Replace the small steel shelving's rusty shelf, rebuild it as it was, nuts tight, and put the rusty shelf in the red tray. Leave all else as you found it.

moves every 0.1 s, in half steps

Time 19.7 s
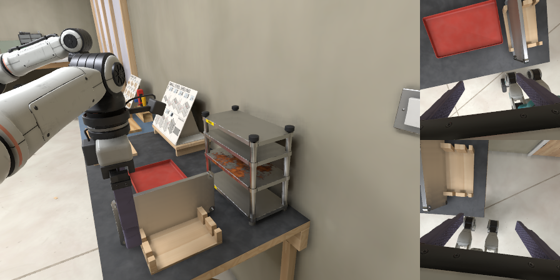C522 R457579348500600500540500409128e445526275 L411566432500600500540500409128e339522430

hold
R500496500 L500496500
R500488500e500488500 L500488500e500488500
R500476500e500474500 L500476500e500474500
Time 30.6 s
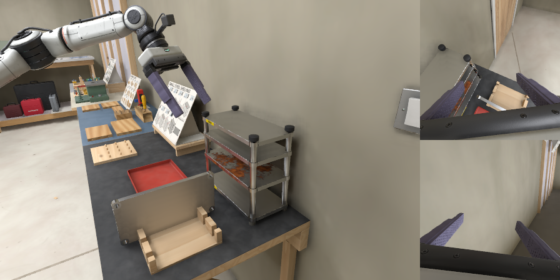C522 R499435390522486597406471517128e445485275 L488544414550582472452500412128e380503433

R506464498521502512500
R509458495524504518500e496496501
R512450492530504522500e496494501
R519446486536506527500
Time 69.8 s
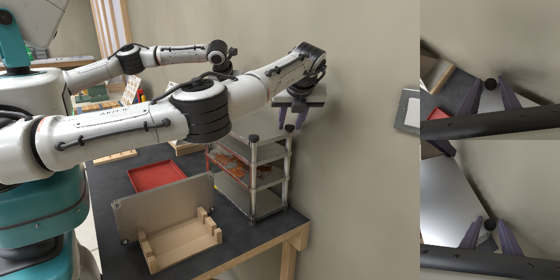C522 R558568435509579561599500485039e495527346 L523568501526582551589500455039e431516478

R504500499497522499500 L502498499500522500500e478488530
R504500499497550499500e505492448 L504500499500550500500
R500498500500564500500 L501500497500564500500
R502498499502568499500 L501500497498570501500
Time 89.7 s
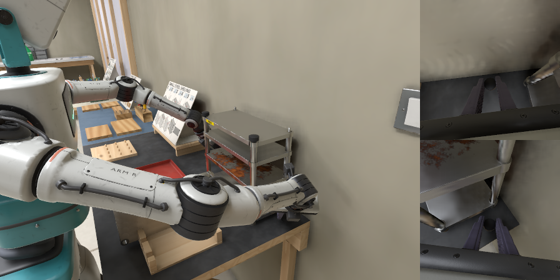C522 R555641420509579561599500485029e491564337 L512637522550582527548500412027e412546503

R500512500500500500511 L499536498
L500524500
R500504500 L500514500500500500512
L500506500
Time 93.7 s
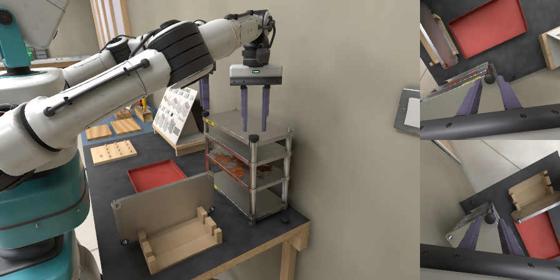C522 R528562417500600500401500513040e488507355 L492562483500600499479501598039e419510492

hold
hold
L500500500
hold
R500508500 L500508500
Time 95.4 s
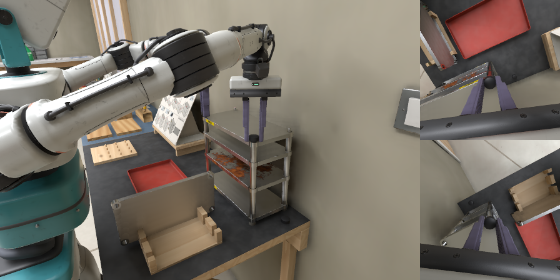C522 R527570417500600501401500513029e490510352 L492570483500600499478501598028e418514494

R500498500500492500500 L500500500502492499500
R500498500500456500500 L500500500500456500500
R500498500500414500500e501502502 L500500500500416500500e499490496
R500498500500396500500 L500500500500398500500
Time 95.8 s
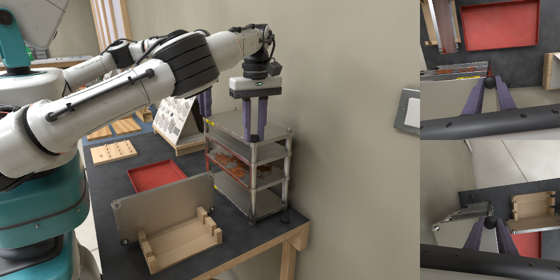C522 R528570417500600500405500469028e490510352 L492570483500600500439500580028e418513494

R500498500500394500500 L500500500500394500500
R500498500500394500500e502504499 L500500500500394500500e499490496
R500500500500394500500 L500500500500394500500
R500500500500394500500 L500500500500394500500
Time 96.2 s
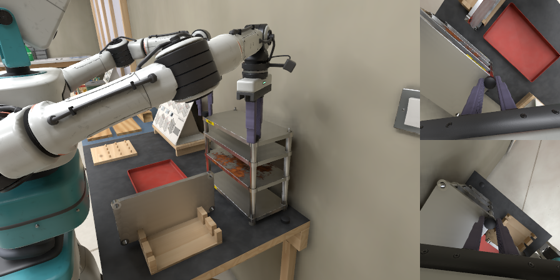C522 R528570417500600500457500410028e491512353 L492570483500600500401500510028e418511493

R500500500500394500500 L500500500500394500500e499488496
R500500500502394499500 L500500500500394500500
R500500500502394499500e501500497 L500500500500394500500
R501500502500394500500 L500500500500394500500e501492496
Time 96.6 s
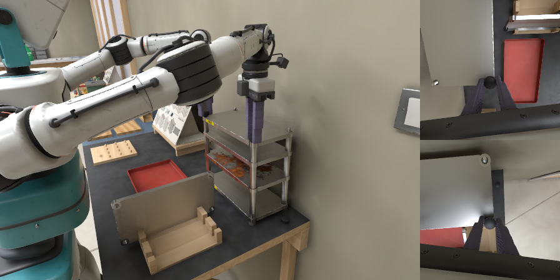C522 R528570417500600500536500407028e491513352 L492570483500600500424500435028e418509493

R501500502500394500500 L500500500500394500500
R500500500502394499500 L500500500500396500500e500486494
R500500500502394499500 L500500500498396501500
R500500500500394500500 L500500500500394500500
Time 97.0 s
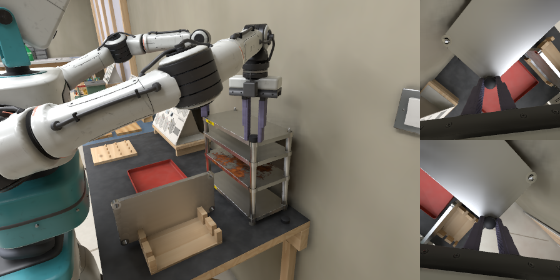C522 R528570417500600500593500462028e492515352 L492570483500600500495500400028e417507492

R500500500500394500500e500504500 L500500500500394500500e498488494
R500500500500394500500 L500502500500394500500
R500500500500394500500 L500502500500394500500e498486492
R500500500500394500500 L500502500500394500500
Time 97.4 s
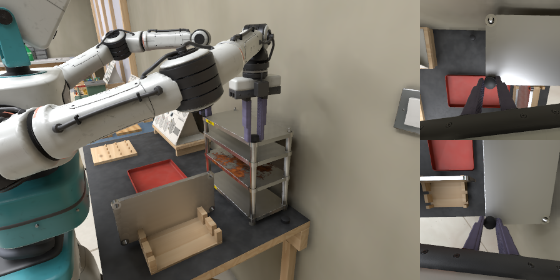C522 R528570417500600500591500542028e492516352 L492570483500600500569500427028e417504490

R500500500500394500500 L500502500500394500500
R500500500500394500500e500500500 L500502500500394500500e498486492
R500500500500394500500 L500502500500396500500
R500500500500394500500 L500502500500396500500
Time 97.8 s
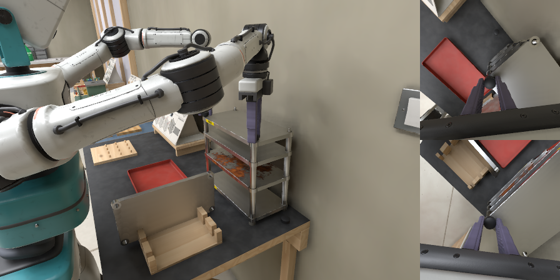C522 R527570417500600500532500595028e492517352 L492570483500600500600500500028e417501488

R500500500500394500500 L500502500500394500500
R500500500500394500500e501502502 L500502500500394500500
R500500500500394500500 L500502500500394500500
R500500500500394500500e501502502 L500502500500394500500
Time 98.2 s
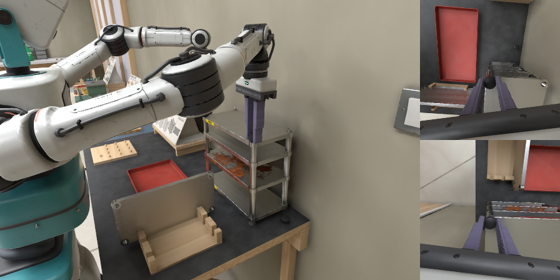C522 R527570417500600500453500588028e492518352 L492569483500600500569500573028e417500487

R500500500500402500511 L500502500500402500511
R500500500500438500500 L500502500500440500500
L500502500500480500500
hold
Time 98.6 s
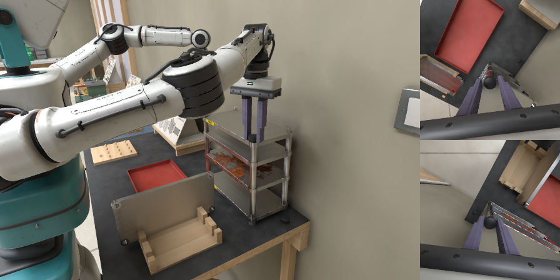C522 R527570417500600500424500565039e492518352 L492570483500600500538500593039e417498486

hold
hold
R500500500500508500500 L500500500500508500500
R500502500500546500500e500494500 L500500500500546500500
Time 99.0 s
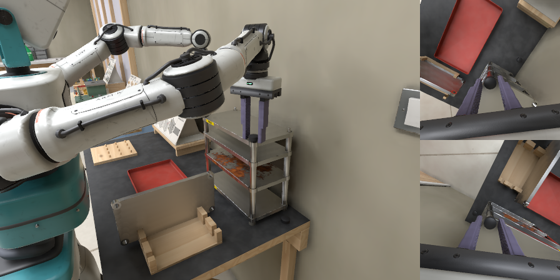C522 R527570417500600500429500571039e492518352 L492570483500600500544500590039e417499486

R500502500500588500500 L500500500500588500500
R500500500500606500500 L500500500500606500500
R501500502500608500500e497494503 L500500500500608500500e499512509
R501500502500608500500 L500500500500608500500
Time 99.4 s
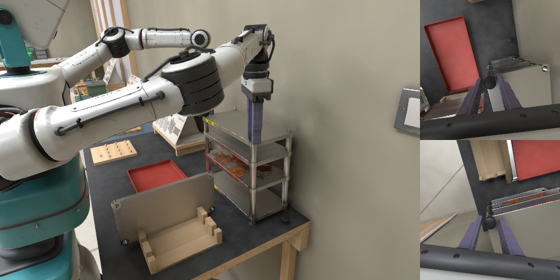C522 R528570417500600500501500600039e492517352 L492570483500600500595500531039e417501488

R500498500500608500500 L500500500500608500500
R499500498500608500500e498494501 L500500500500608500500e500510508
R500500500500608500500 L500500500500608500500
R500500500500610500500 L500500500500608500500e502510506
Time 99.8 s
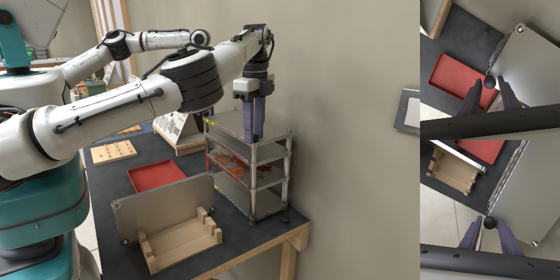C522 R527570417501600500575499567039e492516352 L492570483500600500587500450039e417504490

R500500500501610502500 L500500500500610500500
R500500500501608502500e498492501 L500500500500610500500
R500500500500608500500 L498502501501608502500
R500498500500608500500 L500500500500608500500e503506501
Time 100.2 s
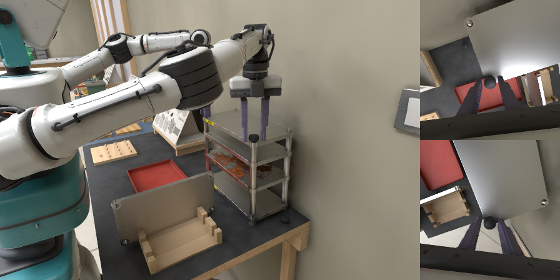C522 R528570417500600500599500489039e492515352 L492570483500600500521500402039e417507492

R500500500501608502500 L500500500500608500500
R499500498500608500500 L500500500502608499500
R500502500498608501500e496492501 L500502500500608500500e501508502
R500500500501610502500 L500500500500608500500
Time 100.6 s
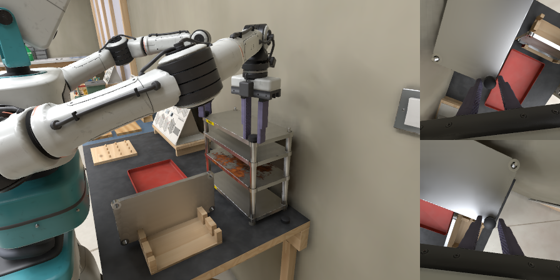C522 R528570417500600500559500419039e491514352 L492570483500600500442500418039e418509493

R500500500500610500500 L500498500500608500500
R502500499500608500500e498492501 L500500500500610500500e501508504
R500500500500608500500 L500500500500610500500
R498498501500608500500 L500500500500608500500
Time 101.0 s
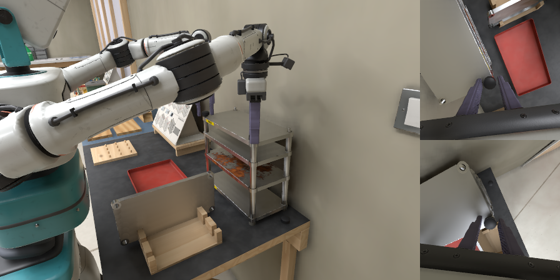C522 R527570417500600500479500402039e491513352 L492570483500600500401500489039e418511493

R500500500500608500500e496492501 L500502500500608500500e501506502
R500500500501608502500 L501500502499608498500
R500500500501608502500 L500498500499608498500
R500500500500610500500e496490499 L500500500500608500500e501506502
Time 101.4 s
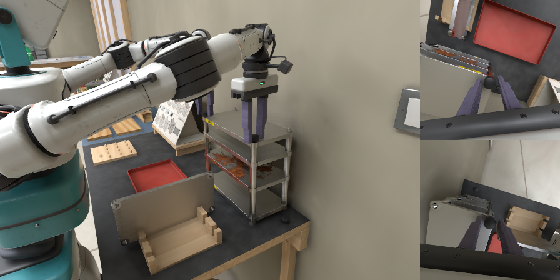C522 R528570417499600500414500450039e491512353 L492570483500600499425500566039e418513494

R500500500500602500500 L502502499500602500500
R500500500500562500500 L502500499500562500500
R500502500500520500500 L500500500500520500500
hold
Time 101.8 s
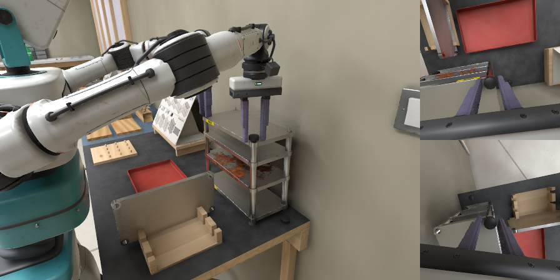C522 R528570417500600500401500486039e490510353 L492570483500600500455500589039e419514494

hold
R500498500500500500461 L500500500500500500461
hold
hold
hold
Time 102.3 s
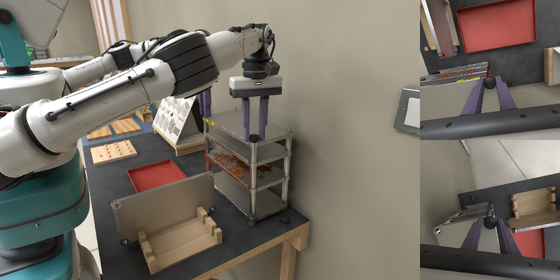C522 R528570417500600500401500486028e490510353 L492570483500600500455500589028e419514494

hold
hold
R500502500500492500500 L500500500500492500500
R500502500500454500500 L500500500500454500500
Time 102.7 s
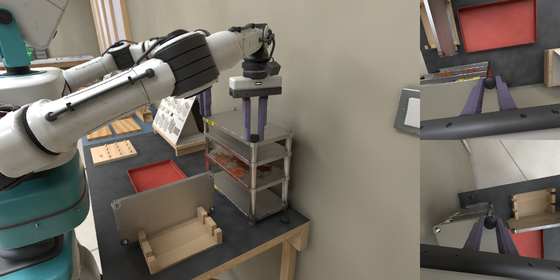C522 R528570417500600500402500478028e490510353 L492570483500600500449500586028e419514494

R500502500500412500500 L500500500500412500500e497490499
R500502500500394500500 L500500500500394500500
R500502500500392500500e500502500 L500500500500392500500
R500502500500392500500 L500500500500392500500
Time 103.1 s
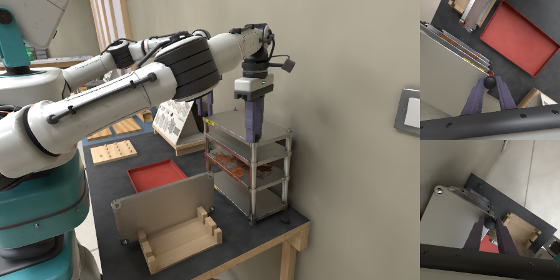C522 R527570417500600500447500415028e491512352 L492570483500600500403500523028e418513494

R500502500500392500500 L500500500500392500500e499488496
R500502500500392500500 L500500500501392502500
R500502500500390500500 L500500500501390502500
R500502500500390500500e502504499 L500500500500390500500e499488496
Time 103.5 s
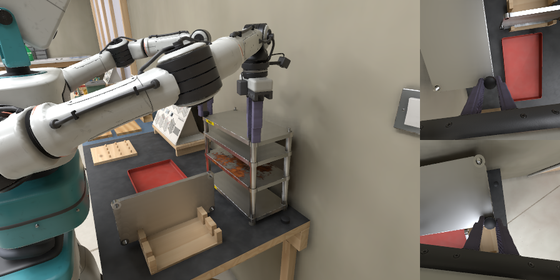C522 R527570417500600500528500404028e491514352 L492570483500600500418500443028e418511493

R500502500500392500500 L500500500500392500500
R500502500500392500500 L500500500500392500500
R502502499500392500500e502504499 L500500500500392500500e500490494
R500502500500392500500 L500500500498392501500
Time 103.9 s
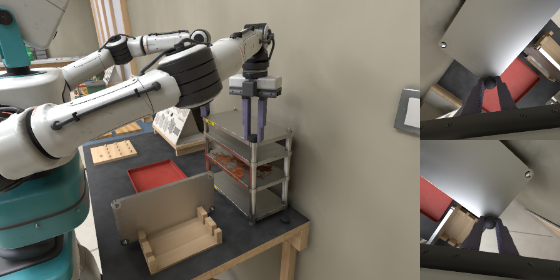C522 R527570417500600500590500456028e491514352 L492570483500600500486500401028e417508492

R500502500500390500500 L500500500500390500500e500488494
R500502500500390500500 L500500500500390500500
R500502500500392500500 L500500500500392500500e500488494
R500502500500392500500 L500500500498392501500
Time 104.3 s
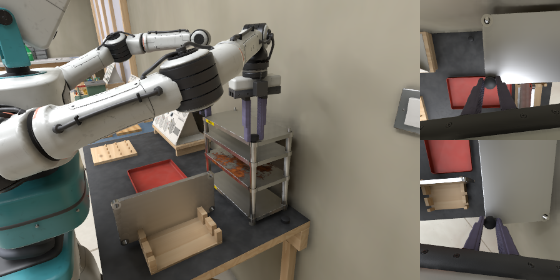C522 R527570417500600500593500537028e492516352 L492570483500600500564500423028e417506491

R500502500501392502500e500502500 L500502500498392501500e500488494
R500502500500392500500 L500502500500390500500
R500502500500390500500 L500502500500390500500
R500502500500390500500e500504500 L500502500500392500500e498488494
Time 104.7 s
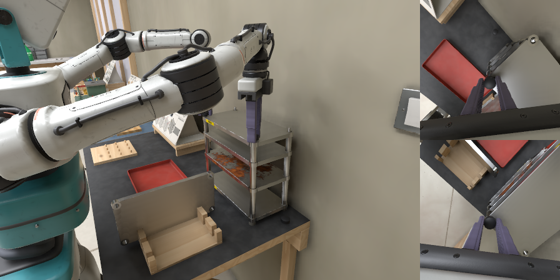C522 R527570417500600500535500594028e492517352 L492570483500600500600500497028e417504490

R500502500500392500500 L500502500500392500500
R500502500500392500500 L500502500500392500500e500486492
R500502500501392502500 L500502500500392500500
R500502500500392500500 L500502500500390500500e499486490
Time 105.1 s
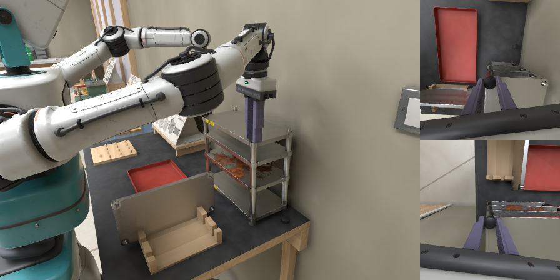C522 R527569417500600500454500589028e492518352 L492570483500600500570500572028e417501488

R500504500500398500511 L500502500500398500511
R500504500500436500500e501498502 L500502500500438500500
L500502500500480500500
R503500501500498500500
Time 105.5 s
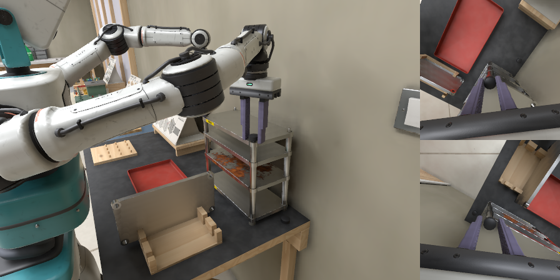C522 R527570417500600500424500565039e492518352 L492570483500600500538500593038e417499487

hold
R500498500
R500500500500508500500 L500500500500508500500
R500500500500546500500 L500500500500546500500
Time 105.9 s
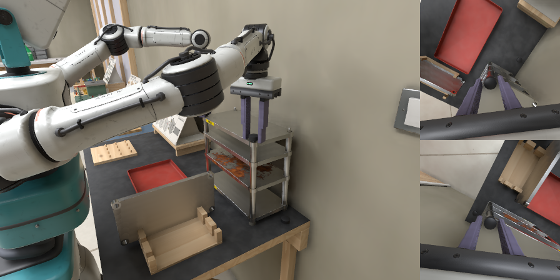C522 R528570417500600500429500570039e492518353 L492570483500600500544500590039e417499487

R500500500500588500500 L501500502500588500500e500508506
R500500500500606500500 L500500500500606500500
R500500500500608500500e499496498 L500498500500608500500
R500500500500608500500 L500500500500608500500
